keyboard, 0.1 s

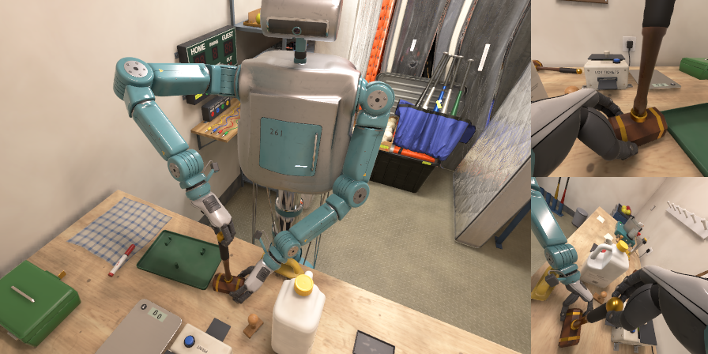R -118 645 519, -1 100 0, 68 0 -73, 22, tips 15 29 124, 24 66 125, 7 66 125. L -90 896 512, -65 74 16, 24 0 97, 49, tips 16 -13 124, 21 -77 125, 5 -77 125. Base. Camera 1829, 0 64 77, 100 -1 0

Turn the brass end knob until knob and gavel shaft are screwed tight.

R> e5 x15 L> x15
